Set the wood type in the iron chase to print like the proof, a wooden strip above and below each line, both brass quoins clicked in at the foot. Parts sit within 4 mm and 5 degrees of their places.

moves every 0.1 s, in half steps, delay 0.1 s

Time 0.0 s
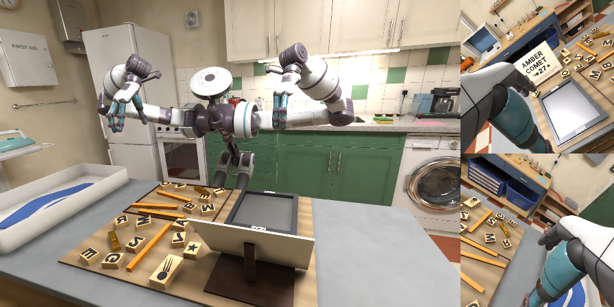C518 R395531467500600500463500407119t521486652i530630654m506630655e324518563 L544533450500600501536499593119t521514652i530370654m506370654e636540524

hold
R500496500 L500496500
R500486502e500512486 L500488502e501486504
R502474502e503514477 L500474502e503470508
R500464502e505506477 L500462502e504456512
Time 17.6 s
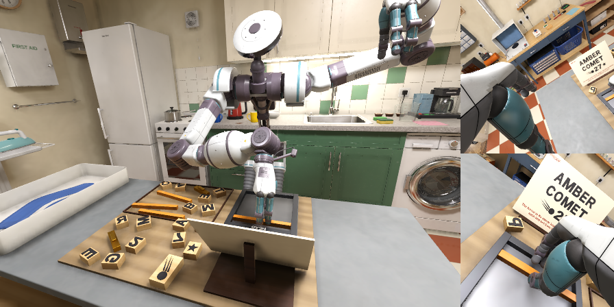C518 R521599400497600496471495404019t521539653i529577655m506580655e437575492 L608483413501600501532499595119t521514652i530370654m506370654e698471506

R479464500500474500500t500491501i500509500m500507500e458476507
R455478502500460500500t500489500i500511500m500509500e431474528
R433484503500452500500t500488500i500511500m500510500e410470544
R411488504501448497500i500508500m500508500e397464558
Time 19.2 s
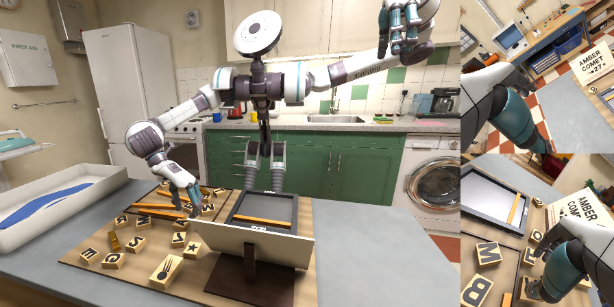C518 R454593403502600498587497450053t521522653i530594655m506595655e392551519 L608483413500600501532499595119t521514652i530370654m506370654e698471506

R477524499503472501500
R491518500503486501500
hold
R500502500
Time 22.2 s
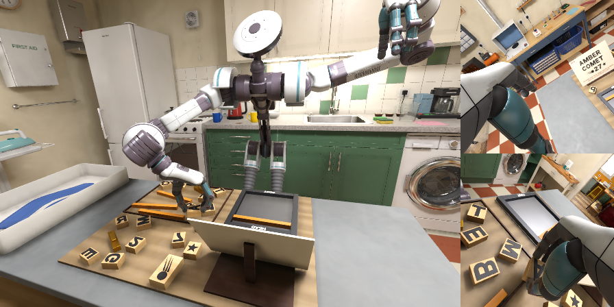C518 R463592407502600500599498513040t521529653i530589654m506589654e401550505 L608483413501600501532499595119t521514652i530370654m506370654e698471506

R577496528503444501500
R577498528503446501500
R579500527500446500500
R579502527500444500500e550496451
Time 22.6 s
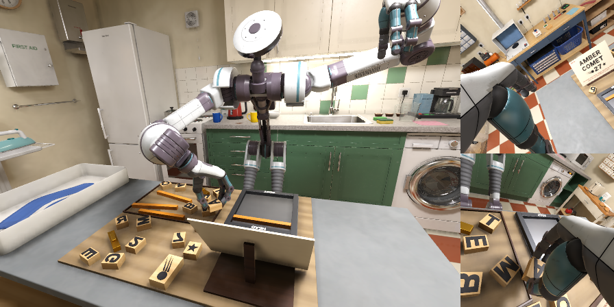C518 R479592413502600501587498550040t521529653i530589654m506589654e410550495 L608483413501600501532499595119t521514652i530370654m506370654e698471506

R577500528502444499500e549480448
R575502527503444501500e544460448
R567504525501446502500e540444448
R555506520500446500500e538438449
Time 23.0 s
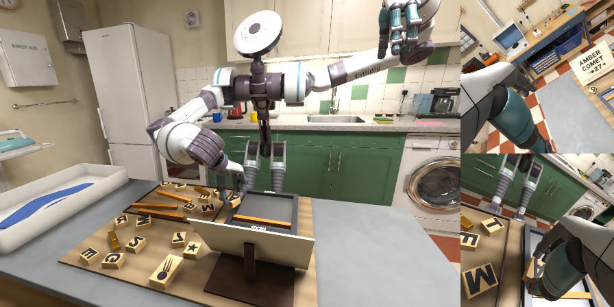C518 R495592419501600502560497580040t521529653i530589654m506589654e420546485 L608483413501600501532499595119t521514652i530370654m506370654e698471506

R537512513502452499500e533442456
R523514508502464499500e525452467
R511514503500478500500e516468480
hold
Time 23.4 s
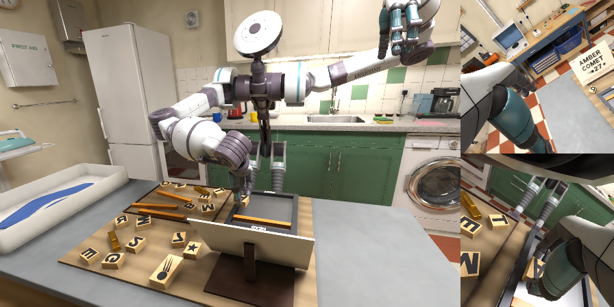C518 R502595421501600503531497595040t521529653i530589654m506589654e427533475 L609483413501600501532499595119t521514652i530370654m506370654e698471506

hold
hold
hold
R500502496501500502500
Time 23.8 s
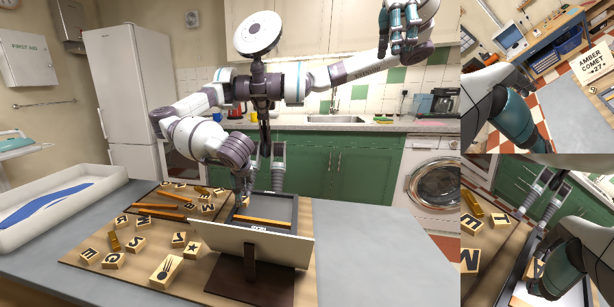C518 R502595421501600503530497595040t521529653i530589654m506589654e427533475 L608483413501600501532499595119t521514652i530370654m506370654e698471506

R501506493
R502516495
R500526500
R498530501
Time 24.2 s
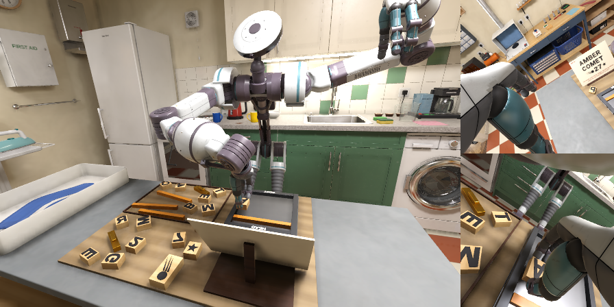C518 R502598420500600503530497595040t521529653i530589654m506589654e429533474 L609483413500600501532499595119t521514652i530370654m506370654e698471506

R498524501t501513498i500491499m500495499
R500516500t500504500i500497500m500498500
R500508500t500499500i500501500m500501500
hold
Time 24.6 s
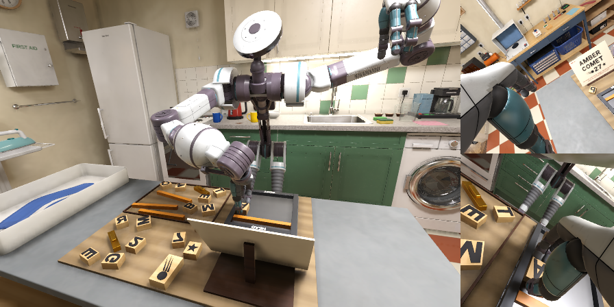C518 R502602420500600503530497595041t521527653i530589655m506589655e429536475 L608483413501600501532499595119t521514652i530370654m506370654e698471506

Ri500501500m500501500
Rt500500499i500501500m500501500
Rt500498500i500503500m500503500
Rt500496500i500505500m500504500
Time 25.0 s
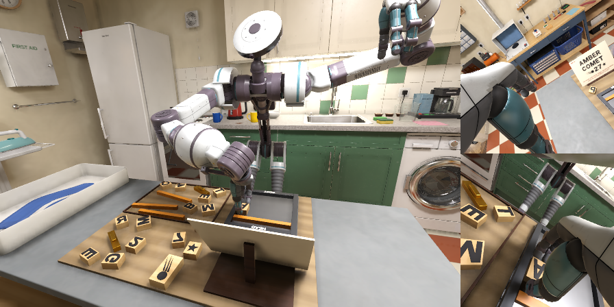C518 R502602420500600503530497595044t521526653i530591655m506591655e429536475 L608483413500600501532499595119t521514652i530370654m506370654e698471506

Rt500496500i500503500
hold
R501494502
R501488502
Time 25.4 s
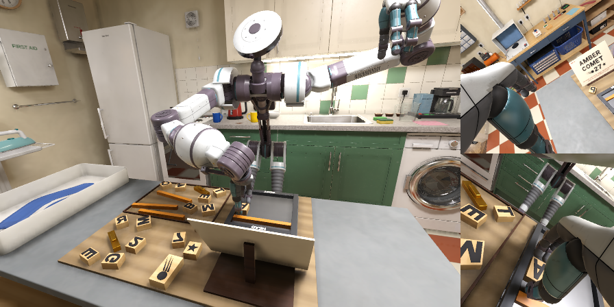C518 R502602420500600503530497595052t521522653i530594655m506594655e429536475 L608483413500600501532499595119t521514652i530370654m506370654e698471506

R501476502e496482497
R498466501e495474496
R493462499500494500500e495458491
R485468497500486500500e495452491
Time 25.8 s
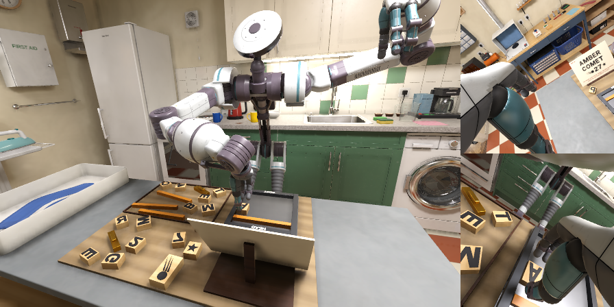C518 R502596421500600503530497595052t521522653i530594655m506594655e428533475 L608483413500600501532499595119t521514652i530370654m506370654e698471506

R465476499500478500500e491436491
R448484502500474500500e484426495
R429490503500472500500e477428504
R417494503503472501500e475440509
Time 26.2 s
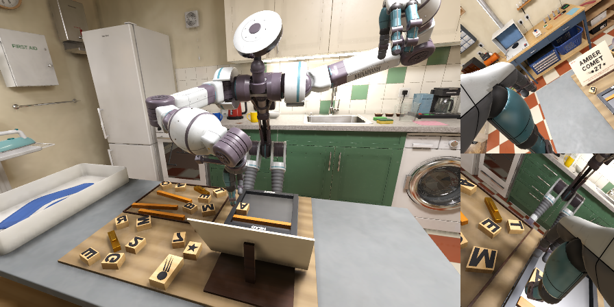C518 R492592421499600503511497599052t521522653i530594655m506594655e425517474 L609483413500600501532499595119t521514652i530370654m506370654e698471506

R412496503502472499500e475444512
R417504503500472500500e474464515
R430506502500470500500e477480515
R446512503501472502500
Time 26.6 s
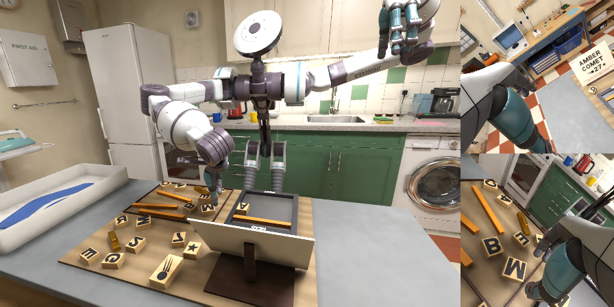C518 R475592422500600503491497600052t521522653i530594655m506594655e419509477 L608483413500600501532499595119t521514652i530370654m506370654e698471506

R464520502501476502500
R482524501501484502500
R492520502501492502500
hold
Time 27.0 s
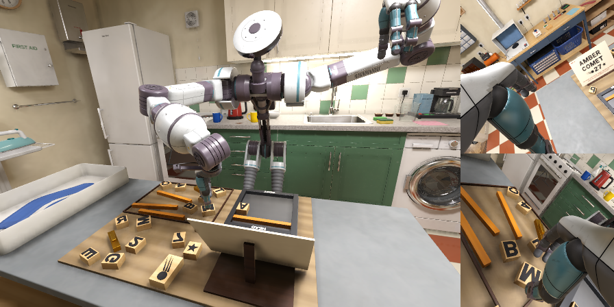C518 R470596422499600504479496598052t521522653i530594655m506594655e418510478 L608483413500600501532499595119t521514652i530370654m506370654e698471506

R499500498498498501500
hold
hold
R503510501
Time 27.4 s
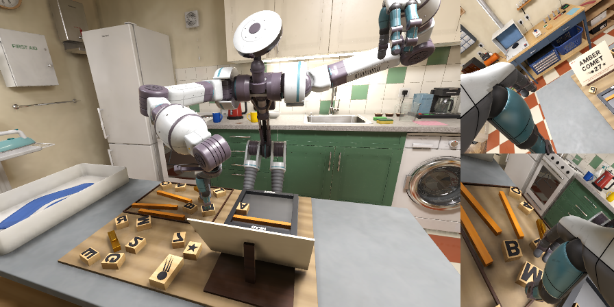C518 R469596422498600503478496597052t521522653i530594655m506594655e418511478 L608483413500600501532499595119t521514652i530370654m506370654e698471506

R504522503t501502501i500497500m500497500
R503532501t501505501i500494500m500494500
R500530500t500505500i500494500e505510497
R500524500t500506500i500494500m500494500
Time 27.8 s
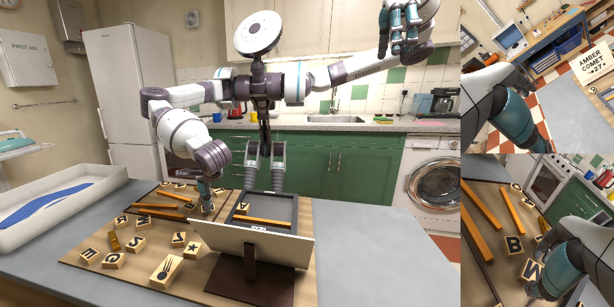C518 R470601422498600503478496597045t522525654i530590655m506590655e419513477 L608483413501600501532499595119t521514652i530370654m506370654e698471506

R500514500t500502499i500498499m500499499
Rt501508499i500494499m500497499
Rt501515497i500490498m500495498
R500502500t501518496i500489497m500494498
hold
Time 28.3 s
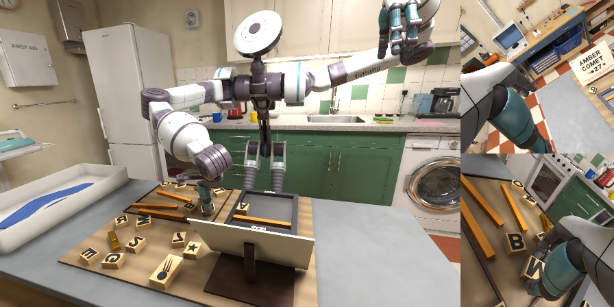C518 R470603422498600503478496597040t521528653i530588654m505588654e419514477 L608483413500600501532499595119t521514652i530370654m506370654e698471506

R500500500t501518496i500488497m501494498
R500494500i500488498
R500484500m500494499
R500466500
R502454499500502500500
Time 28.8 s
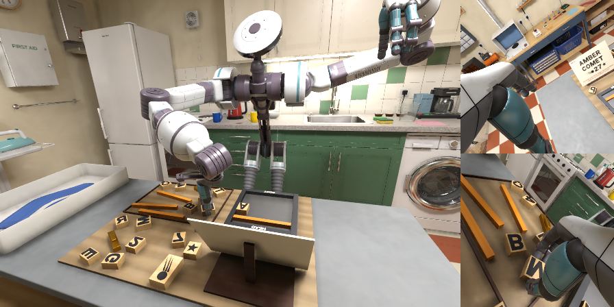C518 R470602422498600503478496597040t521528653i530587654m506588654e419514477 L608483413500600501532499595119t521514652i530370654m506370654e698471506

R508458498500506500500e497476502
R517470497500512500500e504484495
R536480496500518500500e513494490
R556488494500522500500e526504481
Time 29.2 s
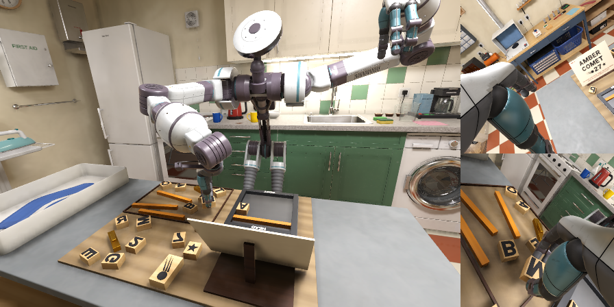C518 R471594422498600503482497598040t521528653i530587655m506588655e418509477 L608483413500600501532499595119t521514652i530370654m506370654e698471506

R575492490500524500500e534508479
R586494490500524500500e541512475
R589496491500524500500e544510473
R588498489500526500500e542512476
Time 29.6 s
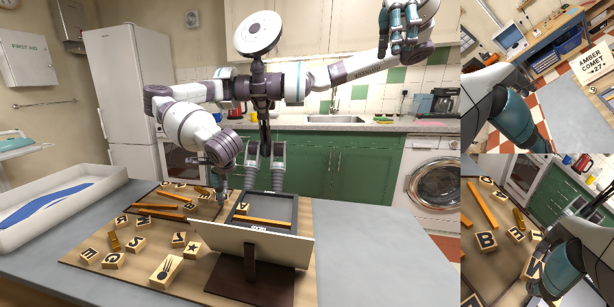C518 R488592420498600503501497600040t521528653i530587655m506588655e428511471 L608483413501600501532499595119t521514652i530370654m506370654e698471506

R585500489500526500500e544512476
R584502490499524498500e541512479
R571506492501524497500e532514484
R553508493499524498500t503518496
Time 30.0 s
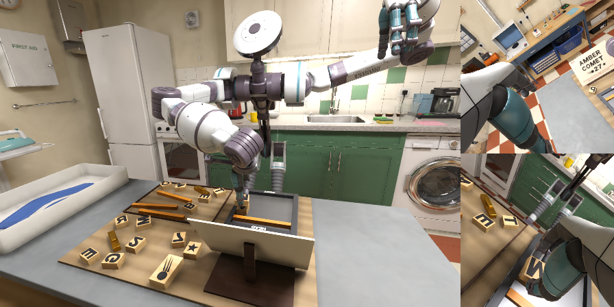C518 R504592418498600503516497599040t521528653i530587655m506588655e434513468 L608483413501600501532499595119t521514652i530370654m506370654e698471506

R533516498499520498500
R518518499499512498500
R506514499499506498500
hold
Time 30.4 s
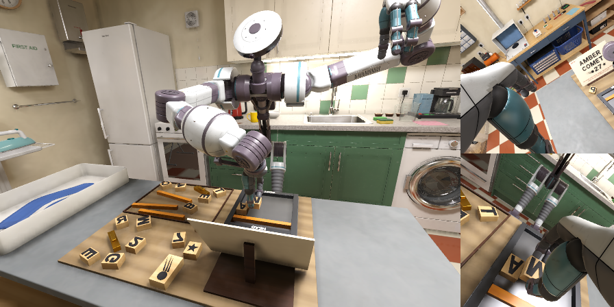C518 R512595417499600504530497595040t522528653i530588655m506588655e438517467 L608483413501600501532499595119t521514652i530370654m506370654e698471506

hold
hold
R501504502501498497500
R503508501503498496500
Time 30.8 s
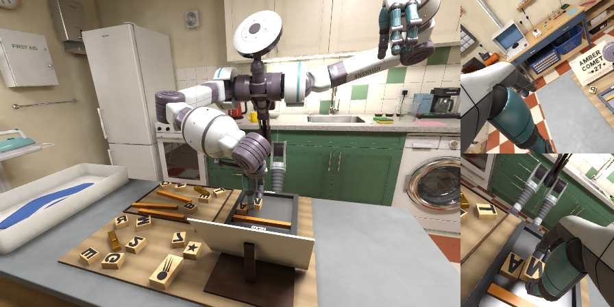C518 R512595417500600503531497595040t522528653i530588655m506588655e437517467 L608483413500600501532499595119t521514652i530370654m506370654e698471506

R502520499
R501526497
R498530501e506510499
R495524503t501513497i499491498m500495498
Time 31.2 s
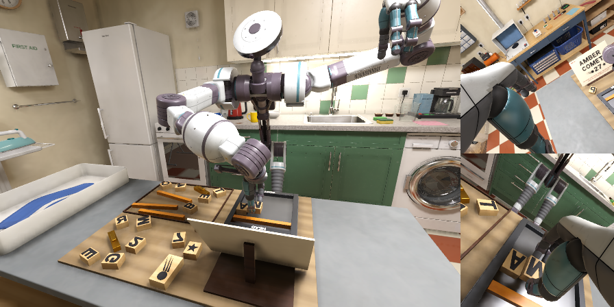C518 R513600417501600504530495595040t522528653i530588655m506588655e438520467 L608483413501600501532499595119t521514652i530370654m506370654e698471506

R495516503500498500500t500505499i500497499m500498499
R497508502t500499500i500501500m500501500
hold
Ri500501500m500501500
